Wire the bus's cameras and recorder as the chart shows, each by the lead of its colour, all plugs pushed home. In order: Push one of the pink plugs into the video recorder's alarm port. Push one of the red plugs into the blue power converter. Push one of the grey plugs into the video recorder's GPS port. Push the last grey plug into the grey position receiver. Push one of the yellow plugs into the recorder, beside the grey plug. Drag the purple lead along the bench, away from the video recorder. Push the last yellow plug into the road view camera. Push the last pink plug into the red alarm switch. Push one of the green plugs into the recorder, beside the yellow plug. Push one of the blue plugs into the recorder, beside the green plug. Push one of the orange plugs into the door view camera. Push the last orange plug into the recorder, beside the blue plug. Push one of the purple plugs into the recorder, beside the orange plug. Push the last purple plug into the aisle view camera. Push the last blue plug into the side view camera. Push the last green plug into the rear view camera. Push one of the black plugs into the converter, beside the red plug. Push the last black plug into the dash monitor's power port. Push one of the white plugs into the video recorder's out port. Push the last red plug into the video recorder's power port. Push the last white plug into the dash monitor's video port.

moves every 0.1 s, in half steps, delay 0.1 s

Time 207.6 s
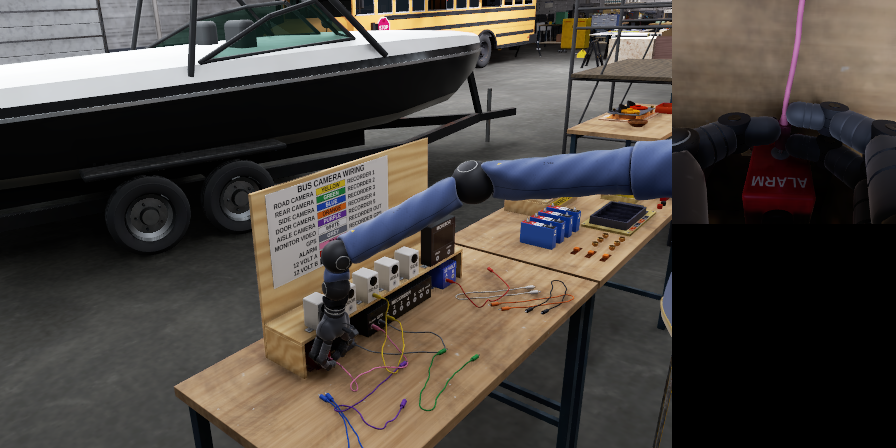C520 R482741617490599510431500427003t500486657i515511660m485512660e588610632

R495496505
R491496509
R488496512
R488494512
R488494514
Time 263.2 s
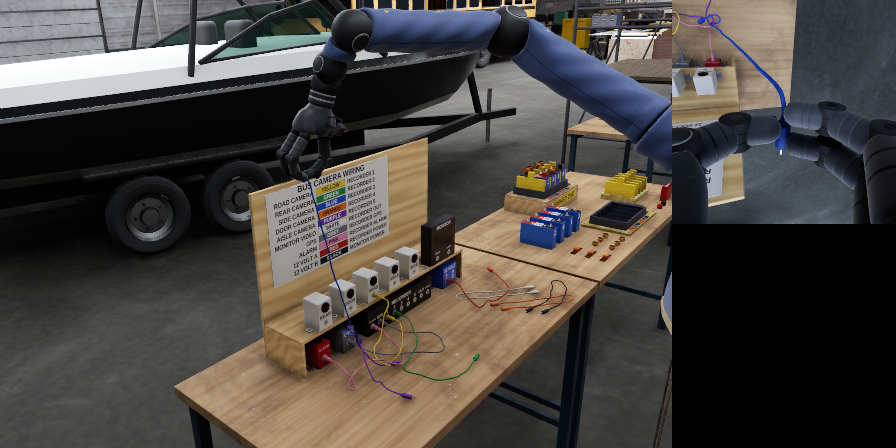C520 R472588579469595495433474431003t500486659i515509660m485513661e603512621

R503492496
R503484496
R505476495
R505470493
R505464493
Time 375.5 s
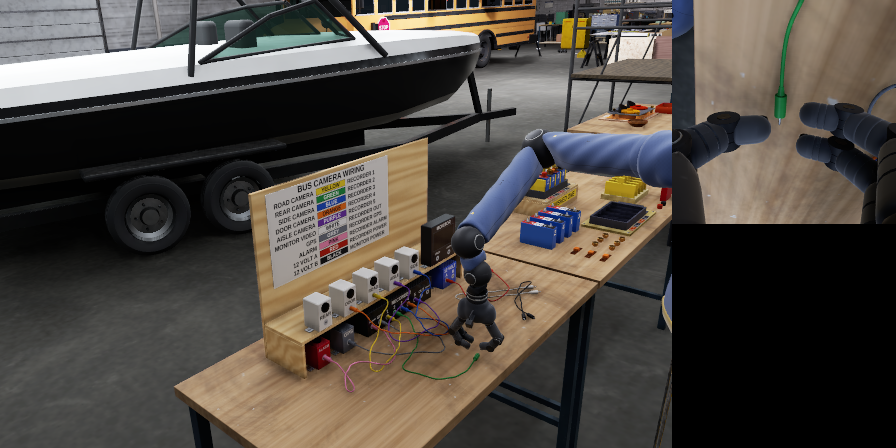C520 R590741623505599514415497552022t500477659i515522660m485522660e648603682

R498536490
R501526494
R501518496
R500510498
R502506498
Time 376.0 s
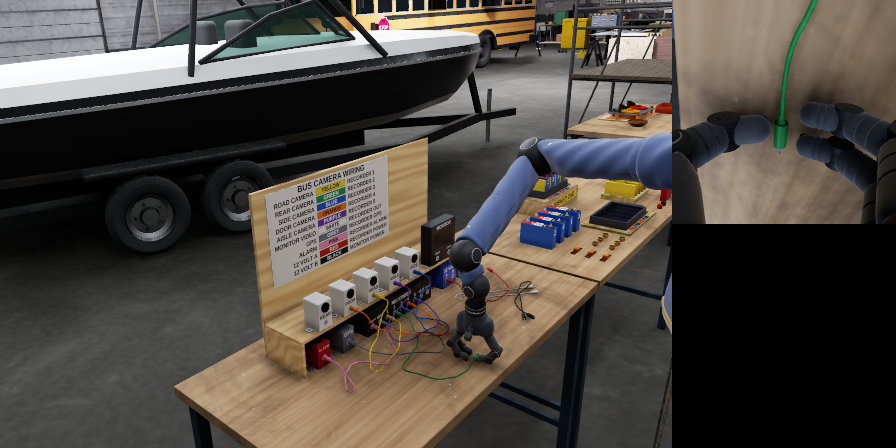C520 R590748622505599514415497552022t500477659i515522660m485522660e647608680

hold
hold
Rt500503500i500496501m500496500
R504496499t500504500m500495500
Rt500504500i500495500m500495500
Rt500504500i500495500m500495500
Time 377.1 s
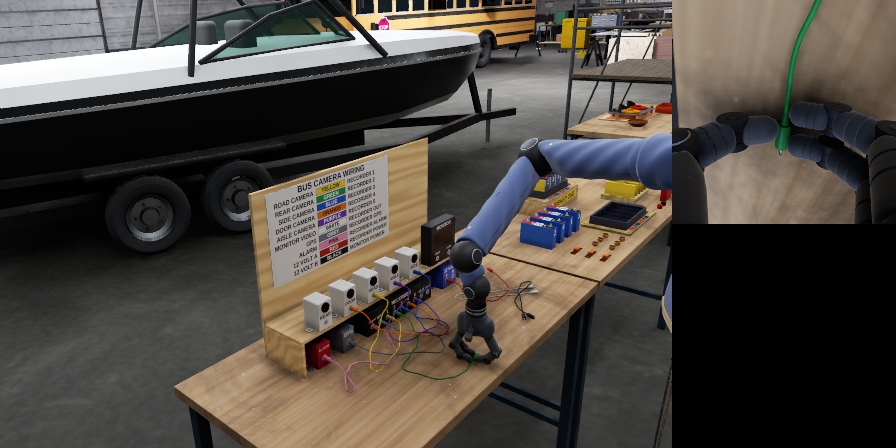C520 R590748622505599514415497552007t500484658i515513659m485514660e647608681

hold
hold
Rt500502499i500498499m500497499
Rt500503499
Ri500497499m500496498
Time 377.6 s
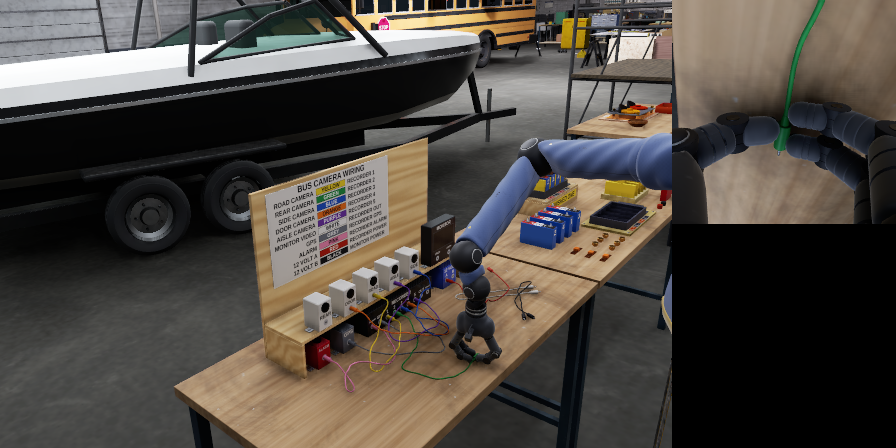C520 R590748622505599514415497552005t500485658i515512659m485513660e647608681

Rt500504498
R501492496t500505498i500496499m500495498
R501484496
R502468498t500506497i500496498m500494497
R502454498t500507497i500495498e509476507
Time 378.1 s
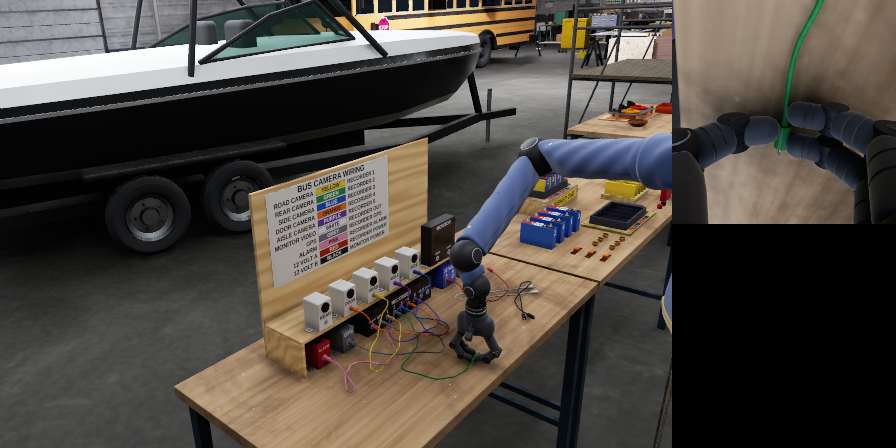C520 R590746622505599514415497552004t500485658i515511659m485513660e648606681

R500450498m500493497e507472507
R501454496t500508496i500495497e505478505
R501472496i500494497m500492496e507490505
R501488496t500509495m500491496e504496503
hold
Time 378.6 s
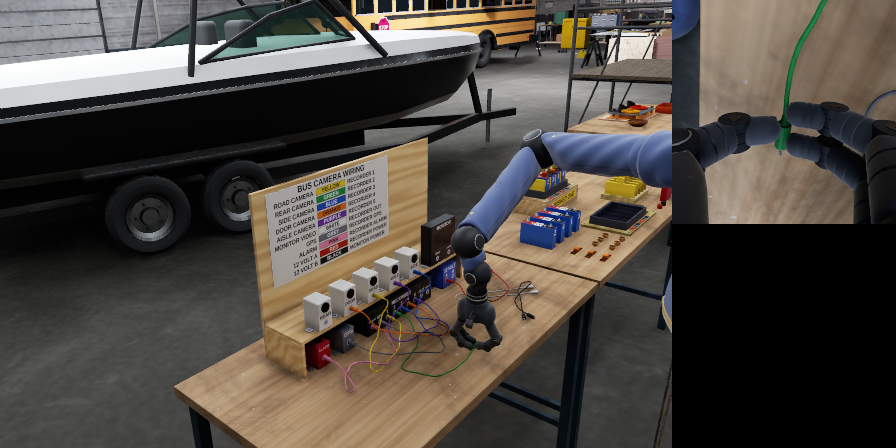C520 R590737622504599513415497552004t500486658i515511659m485513661e649602682

Rt500510494i500493496m500490495
hold
hold
Rt500511493i500492496m500489494
R498494498
R486484496500496500500
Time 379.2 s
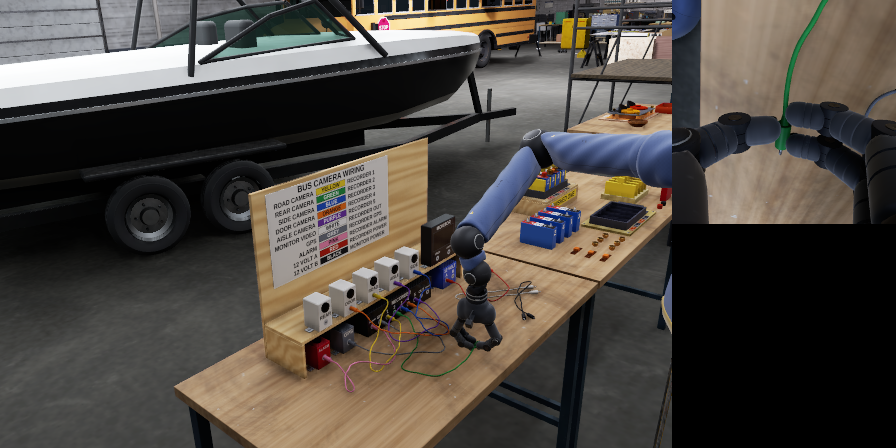C520 R590737622505599514415497552003t500486659i515510659m485513661e649601682

R471472492500490500500t500513492i500491495m500488493
R443464487500480500500
R420460482500470498500
R404462482502462498500t500514492i500490495m500486493e435478472
R402464479502458498500e434472470
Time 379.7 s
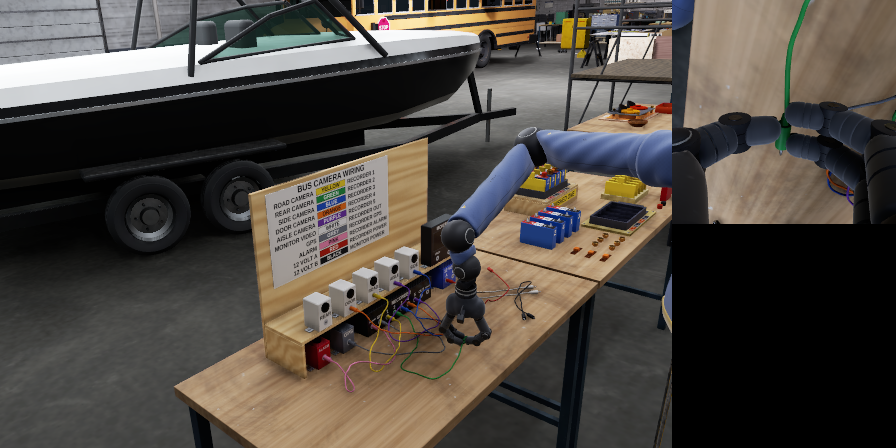C520 R576730620503599514407498537003t500486659i515510659m485513661e638597678

R400466481502456500500e427452463
R400466481500454500500t500515491i500489494m500485492e431454461
R399466483500452500500e439462463
R399470483500452500500
R399472485502454500500
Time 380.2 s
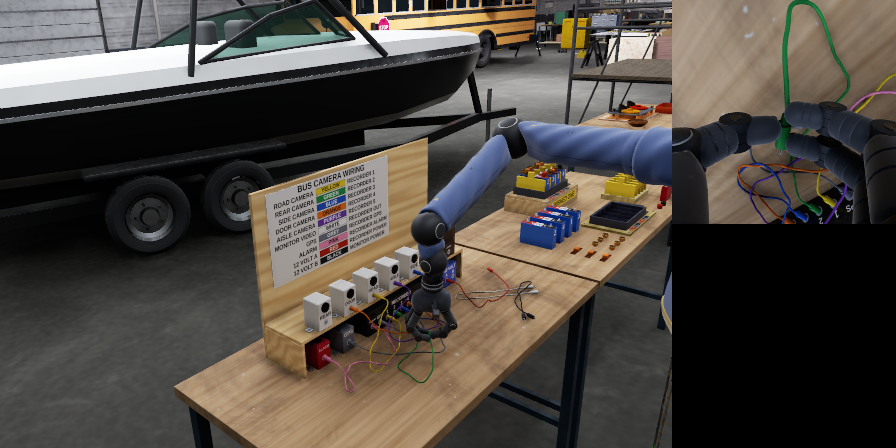C520 R550722616498599515400499496003t500486659i515510660m485513661e620587668

R399472487502452500500
R397472487502452500500e446484458
R399474487502454500500e450480458
R397474487502454502500
R396476491502456502500e456502459
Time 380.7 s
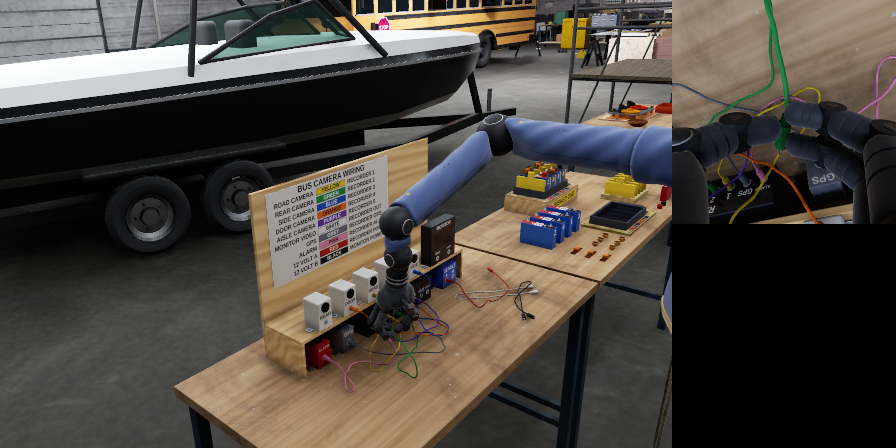C520 R522716613493599514411500455003t500486659i515510660m485513661e606583656

R398478495502460502500
R399484499502462500500
R404488504502468502500
R416494508500476502500
R441500513500486502500e469506465
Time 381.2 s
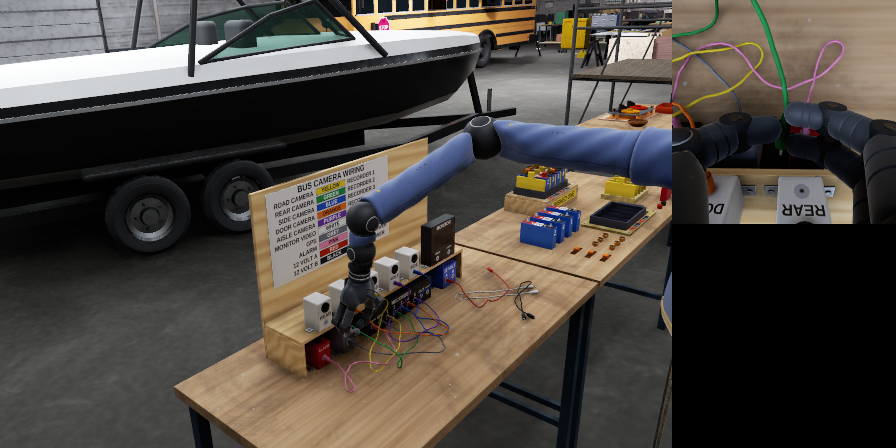C520 R496713613489599512430501428003t500486659i515510660m485513661e595583644

R466502513e479508477
R487500508
R500500502502500502500
hold
hold
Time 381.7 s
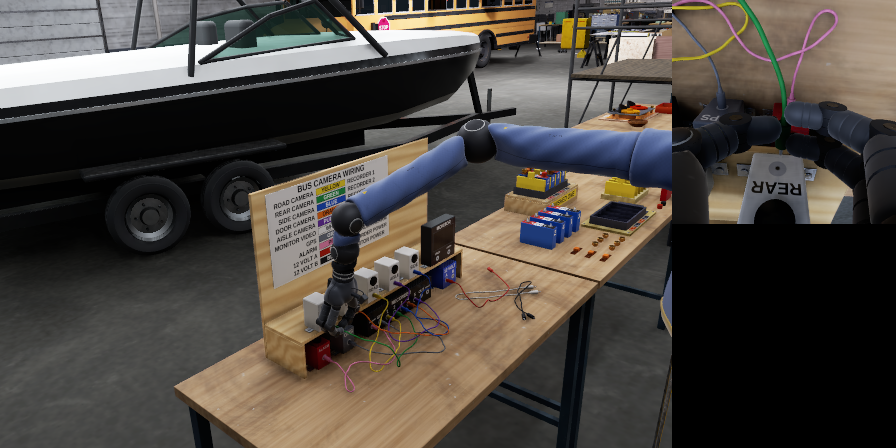C520 R489713616488599511434500425003t500486659i515510660m485513661e593584642

hold
hold
R497494506
R492490511
R490490513
R488494510
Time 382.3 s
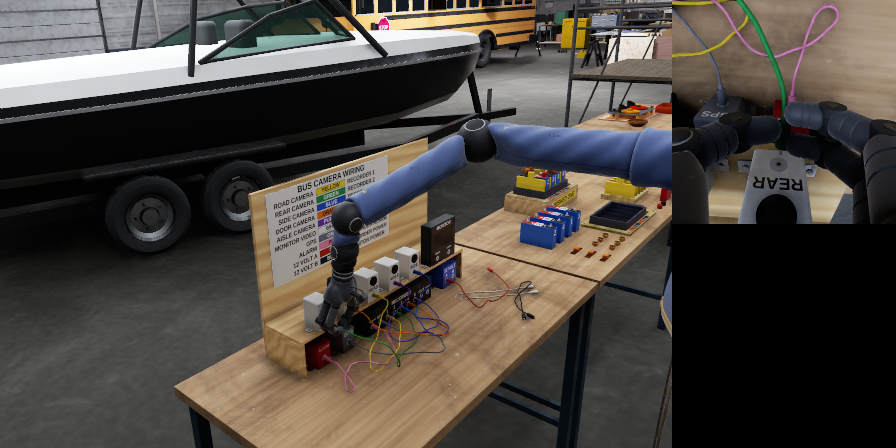C520 R487712617488599511433500425003t500486659i515510660m485513661e592583641

R491500509
R491502505
R493500505
R493496505
hold
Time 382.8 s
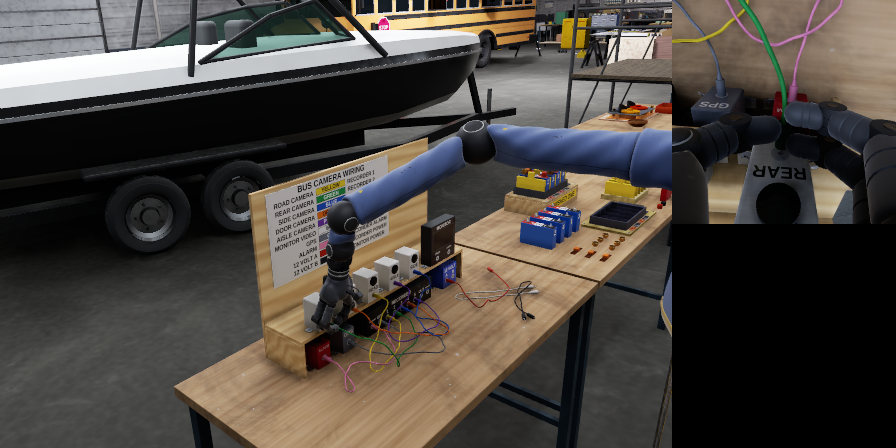C520 R485713620488599511433500425003t500486659i515510660m485513661e591584640

R498498502
hold
hold
R495496503
R493496505
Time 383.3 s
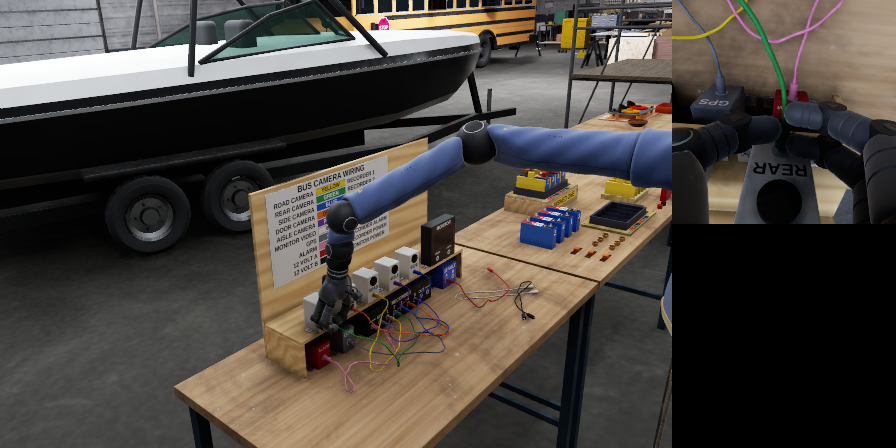C520 R484713620488599511433500425003t500486659i515510660m485513661e591585640

R491496509
R488496512
R486496514
R488496512
R486496512
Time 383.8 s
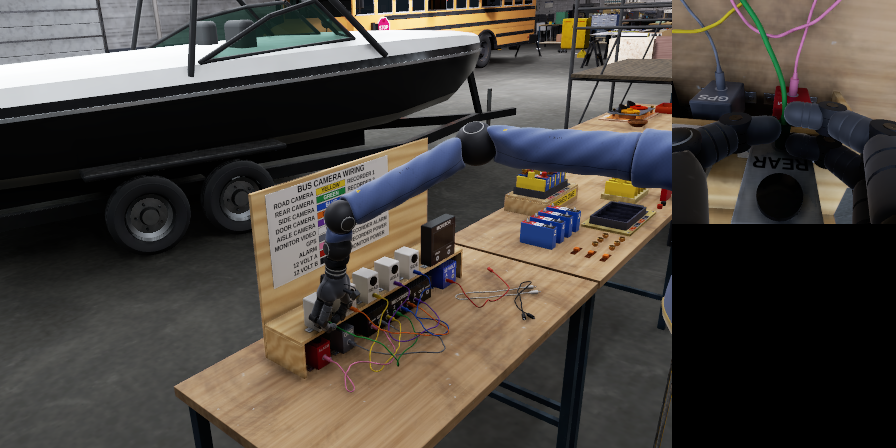C520 R483713622488599511434500425003t500486659i515509660m485512661e590585639

R486496514
hold
hold
R491496509t500513491i500491495m500487493
R495496505t500505496i500499498m500496496
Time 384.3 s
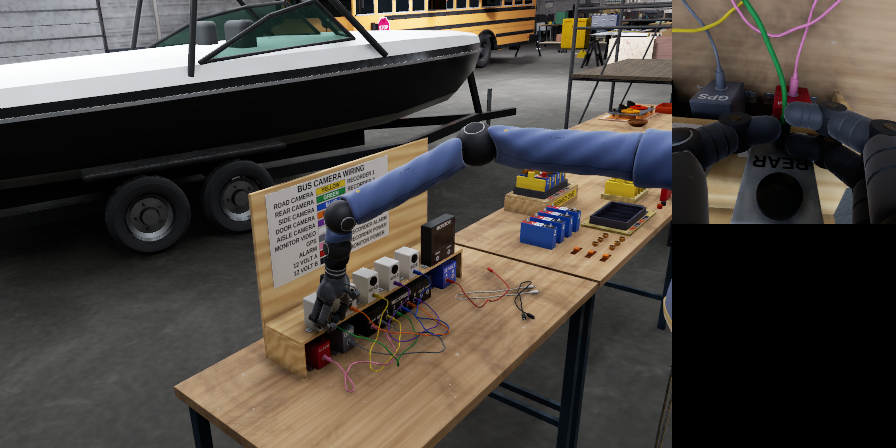C520 R483713622488599511434500425003t500486659i515509660m485512661e590585638

R500496502t500495499i500509500m500506498
R502496500t500492500i500511501m500509499
Rt500491501i500512501m500510500
R503490496i500506500m500510501
R516480490500498500500t500498500i500502500m500510502
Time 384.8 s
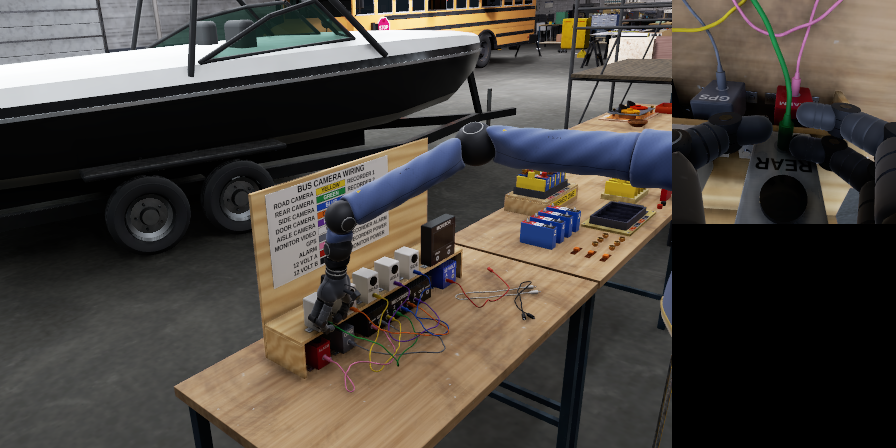C520 R484713622488599511434500425020t500477659i515522660m485518658e591585640

R535472485500496500500m500509502
R568470492500488500500m500503501e543472551
R594476506498478500500m500498500e564470570
R608482520498470500500m500496500e583478583
R615496527496466499500e589490582
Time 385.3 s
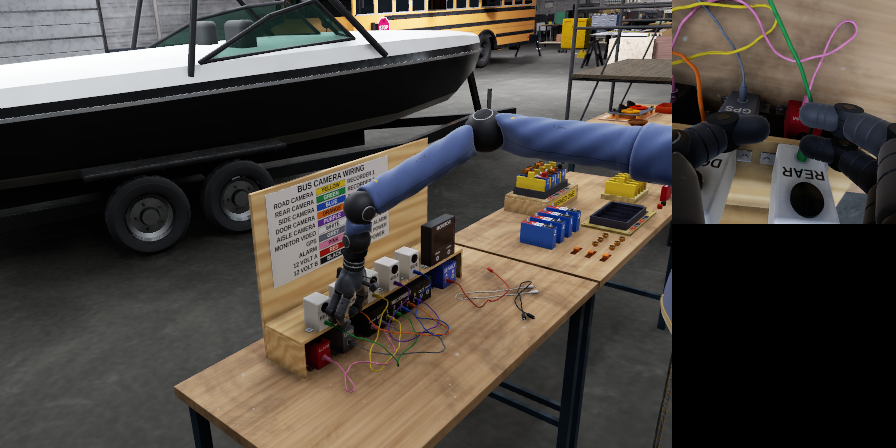C520 R501708622486599509445500416023t500477659i515522660m485523660e605578655

R610498533496462499500e593488579
R610504535496460499500e594496573
R608506536496460499500e599498569
R610508539496458499500e600500563
R608510538496456499500e601500557
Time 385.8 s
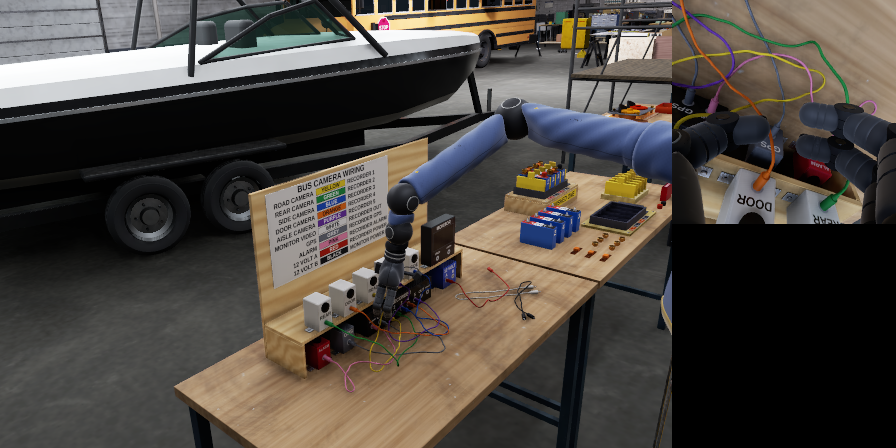C520 R529709632483599501478497403023t500477659i515522660m485522660e631575674

R605510540496456499500
R605512540496456499500
R603512542496456499500e608528547
R605512542496454497500e605534540
R605514544496454497500e597524531
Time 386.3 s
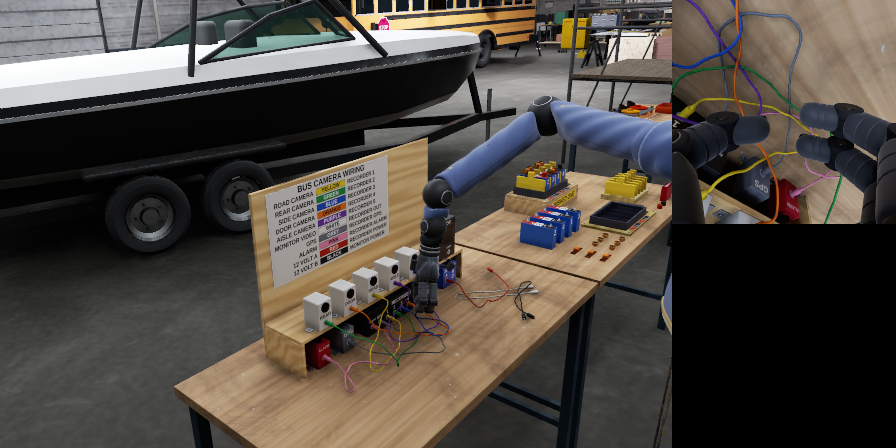C520 R556713643485599492518494402023t500477659i515522660m485522660e659579687

R603516542498454498500
R601516541498454498500
R603516542496454497500
R603516544496454497500e589526515
R603518544498454498500
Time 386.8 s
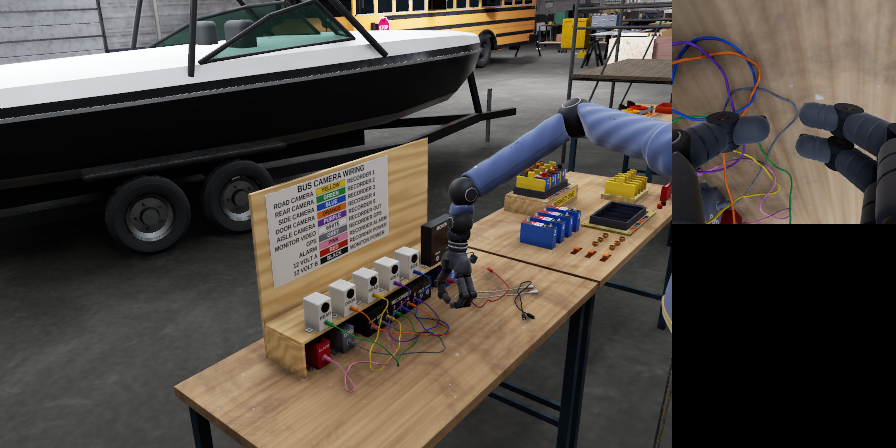C520 R583718654492598484556491417023t500477659i515522660m485522660e684582692

R603520544499454496500
R601518541499456496500
R601518541499458496500e568522502
R601520541500458498500
R603522544500458498500
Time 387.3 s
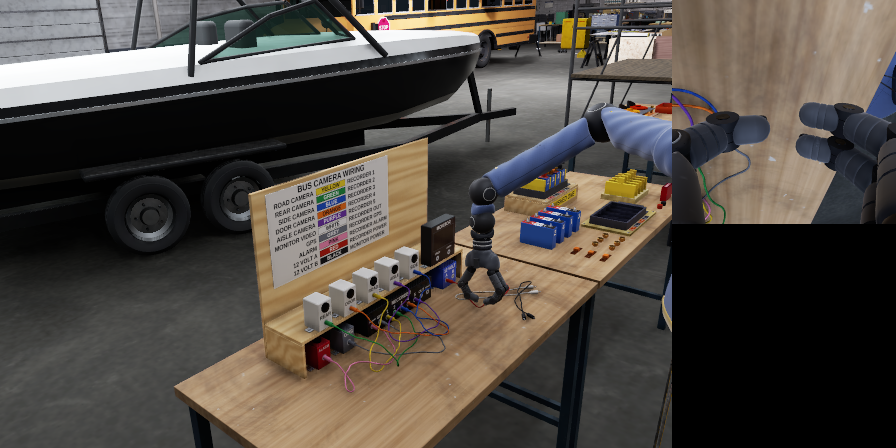C520 R612724667501598481585489449023t500477659i515522660m485522660e704587694

R601520543501460496500
R599524543499462496500
R591524538501466496500
R580524532500472498500
R559520523500482498500
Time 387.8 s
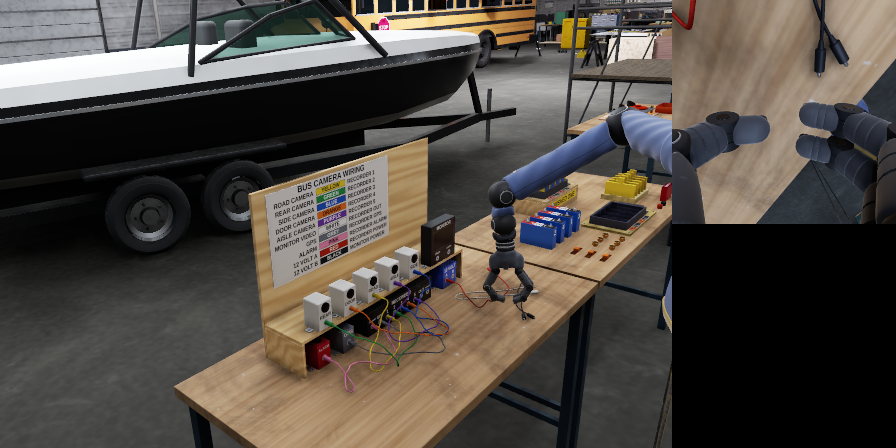C520 R634730677509598482596487475023t500477659i515522660m485522660e719589692

R538516514500490498500
R516506504
hold
hold
hold
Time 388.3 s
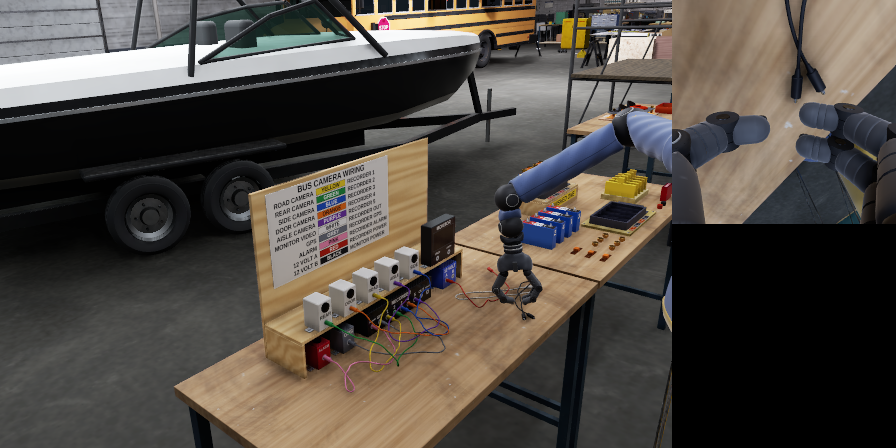C520 R639733679510598482597486479023t500477659i515522660m485522660e722590692

R510508501502498502500
R517520507501496504500
R523530509501496504500
R521536509501496504500
R518536505
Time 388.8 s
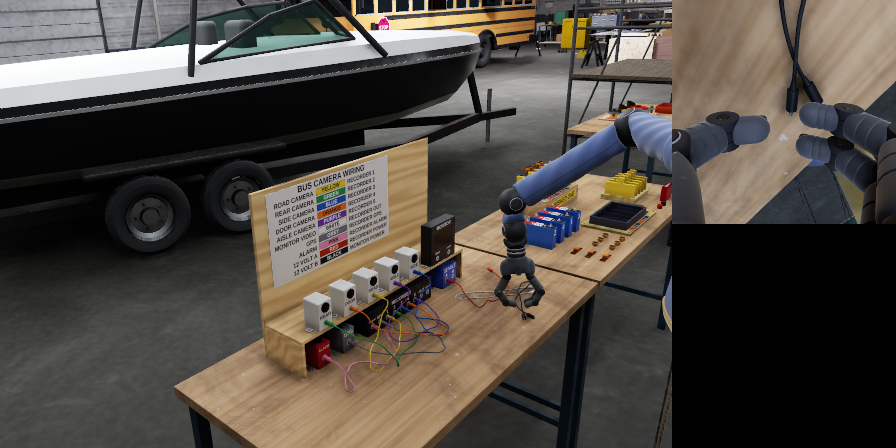C520 R642739681508598483598489482022t500477659i515522660m485522660e724591692

R510532501
R504524501
R502516498
R501508496
R501502496
